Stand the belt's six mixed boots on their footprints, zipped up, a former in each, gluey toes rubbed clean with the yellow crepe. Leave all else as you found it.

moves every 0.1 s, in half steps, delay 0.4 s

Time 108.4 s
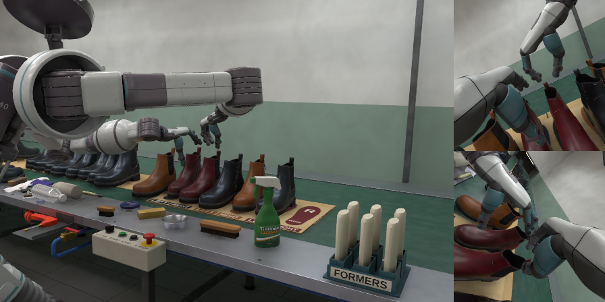C510 R482572698513592538432480571034t521530653i529585654m506586655e509513550 L459582697541583539458555427119t521514651i530370654m506369654e317576692

hold
hold
hold
hold
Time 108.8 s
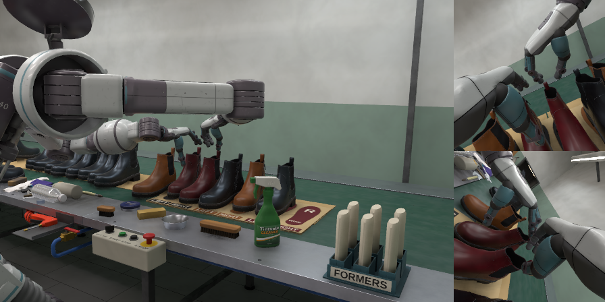C510 R483573697510589544427476564034t521530653i529585654m506585655e510520546 L459582697541583539458555427119t521514651i530370654m506369654e317576692

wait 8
R503522500t500501500m500499500 L507518507501500501500
R506544497500502500500t500505500i500496500m500495500 L515534513503500503500e507506496
R507564496t500505500 L518546516501500504500e510510496
R510566496500502500500t500505500i500495500m500495500e497526500 L519544518503500503500e509510495
R507564496t500504500i500495500m500495500 L518546514503500503500e509512492
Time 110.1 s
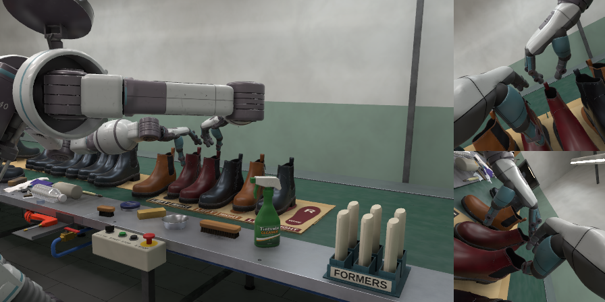C510 R483573697509589545427476564034t521530653i529585654m506585655e510521546 L459582697541583539458555428119t521514651i530370654m506369654e318576692

R506546497t500503500i500495500m500495500 L516544515503500503500e510510493
R503534497t500504500i500495500m500495500 L516546515503500503500
R501524499t500504500i500495500m500499500 L518546516503500503500
R503510500t500504500i500495500 L518542516503500503500
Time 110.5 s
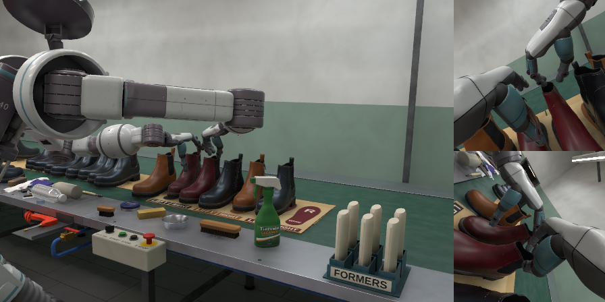C510 R484587696510589544428476565024t522536653i529581655m506580655e510527546 L462591700538583541457555429119t521514651i530370654m506369654e320578690

Rt500504500i500495500 L516540515503502503500
Rt500504500i500495500 L512532510
R500500500t499504500i500495500 L508522509501500501500e507502499
Rt499504500i500499500 L504512504
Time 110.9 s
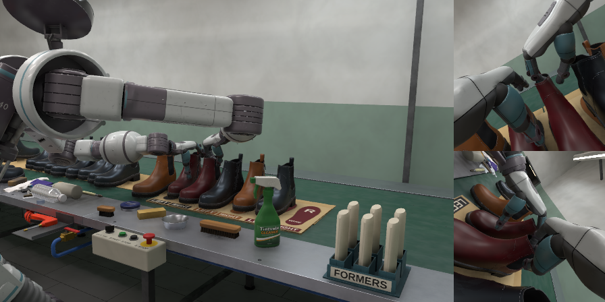C510 R485593696510589544428476565014t522540653i529574655m506577655e509530546 L466600704536583542456555429119t521514651i530370654m506369654e322581689

Rt500504500
Rt500504500
Rt500500499i500498500m500499500
Rt501511496i500490497m500495498
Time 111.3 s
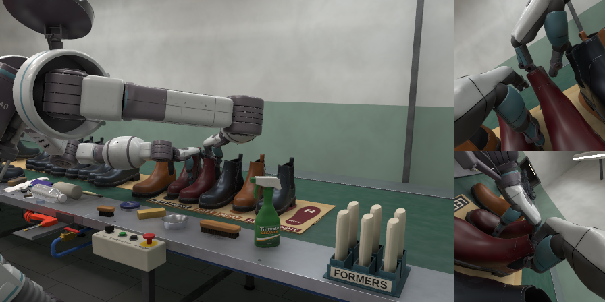C510 R485593696510589544428476565008t521545653i529570655m506576655e509531546 L468606706535583543454555430119t521514651i530370654m506369654e323582688

Rt503523491i500482493m500491496
Rt504532486i499478490m500489495
hold
hold
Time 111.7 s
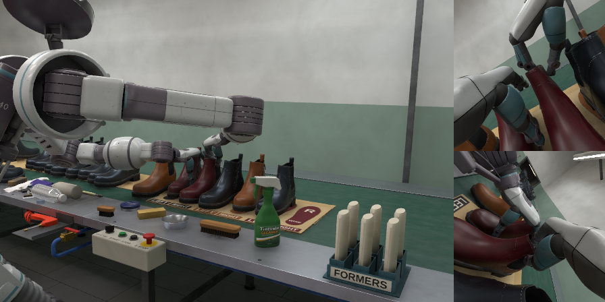C510 R485593696510589544428475565006t521547653i529570655m506576655e509531546 L469607706535583543454555430119t521514651i530370654m506369654e323582688

Rt508530486i504478490m501491496
L501502501
L509520510
L519542521
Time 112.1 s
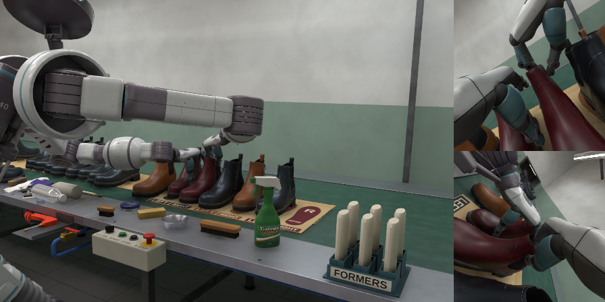C510 R485593696510589544428476565001t518549652i525568654m505573654e509530546 L468607706535583543454555430119t521514651i530370654m506369654e323582688

R500504500 L524552527499500499500e519512491
R500508500 L527546527
R500512497 L524528524
R500514497 L520514517
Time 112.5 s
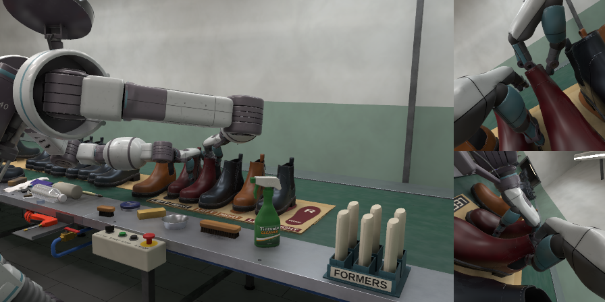C510 R485593696510589544428476565000t520550652i533567654m506574654e509530546 L470609707535583543454555430119t521514651i530370654m506369654e325584687

R499514499497500500500 L516496512t502499501
R500514500 L515486508499498499500
R500514500499500501500 L514478506t503499501
Rt508529487 L514476503t505497501
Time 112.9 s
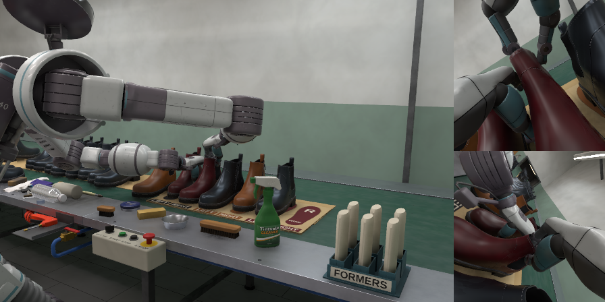C510 R485593696510589545428476565000t520550652i533567654m506574654e509531546 L475617712535583543455555430119t520514651i530370654m506369654e329585685

L514474503499500499500t506495502e511488506
L514472503497500497500t507493503e510486508
L512468508496498496500t508492504e510488508
L514464509496498496500t509492503e511490506
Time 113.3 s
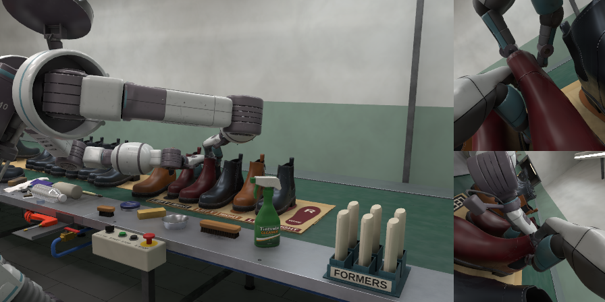C510 R485593696511589544428476566000t520550652i533567654m506574654e509531546 L477615714535583542455555430119t518518650i530370654m506369654e331584686

L514462512496498493500t508492503e508490506
Rt509529487i495478489 L513458515495498491500e507488507
L511458515495498491500t507490504e505490506
L511458515493498490500e505490506
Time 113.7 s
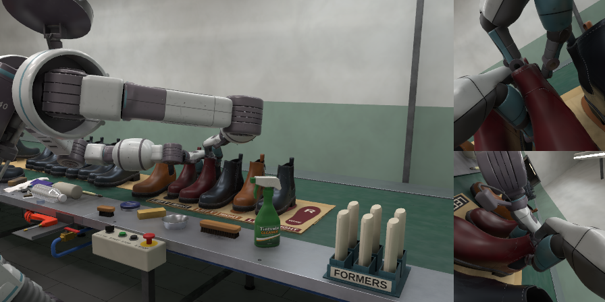C510 R485593696511589544428476566000t520550652i533567654m506574654e509531546 L479609715537583541455555429119t520517651i530370654m506369654e332582688

Rt509530487i493477489 L511460515493498490500t506491503e504490504
L509460516493498490500e504492504
L511464515495498491500e504492504
Rt513529487i500477489 L509468513495498491500e505492506
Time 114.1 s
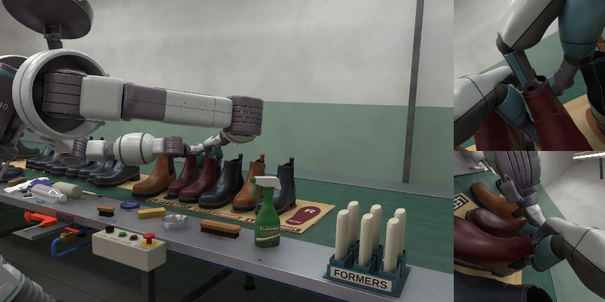C510 R485593697511589544429476566000t521550652i536566654m506574653e509531547 L481601717541583538458554427119t522515651i530370654m506369654e332579689

L508470512496498493500
Rt515530487i502478490 L505476509497498494500
L505484506
L503494503497498497500t504496501
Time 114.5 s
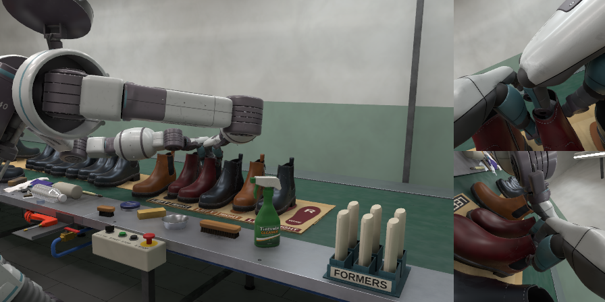C510 R485594696511589544429476566000t517550651i527568654m506572653e509531546 L483594719546582535461553425119t522513652i530370654m506369654e332577690

hold
L501498501499498499500t504496501
Rt512523491i503482492m500495498 L501498501t504497501
R499508501t504508498i501494498m500498499 L493500501
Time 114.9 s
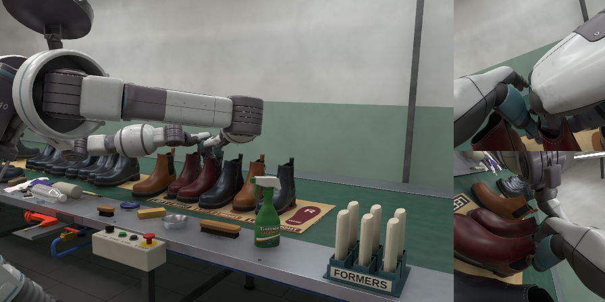C510 R485594696511589544429476566000t517550651i526568654m506572653e509531546 L483590720548581534462554424119t523512653i530370654m506369654e332576691

R499504501t500499500i499500500m500501500 L482500501t503498501
R497500500i499500500 L469496496
R500496500t500499500i499500500 L464492487t499501500
R500492500t501499500m500501500 L460486474t497503499e466494504
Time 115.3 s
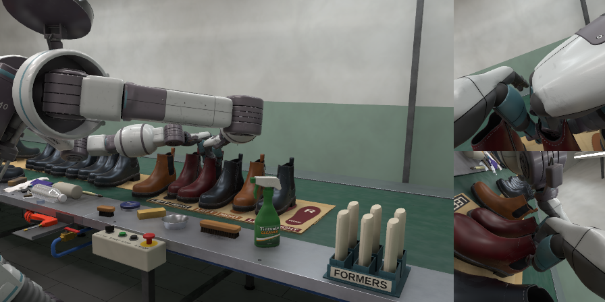C510 R485594696511589544429476566000t517550651i527569655m506573653e509531547 L483590721548581533463554424119t523511653i530370654m506369654e332577691

R500484500t501497500i500502499m500503500 L462480461t496504499e469492504
R500464500t502491500i501509499m500508500 L484478447501500501500e496498501
R503446497t503487501i501515499m500512501 L510480437e526506496
R513424494t503486501i504515500m500512501 L536484432501500504500e551510491
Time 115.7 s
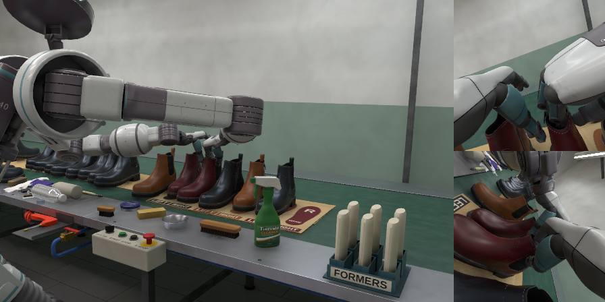C510 R485593696510589544428476566004t517547652i525571655m506574653e509531547 L476588718549581533464553424119t524511653i530370654m506369654e325576692

R530416486i504507500m500507501 L550488436e566510489
R565440468m500502500 L562494438501502504500e577512484
R594470452t501498500i501498500 L574504438501502504500e584512480
R616482446501502501500m498506501 L581510437504502504500i501505502e590512474
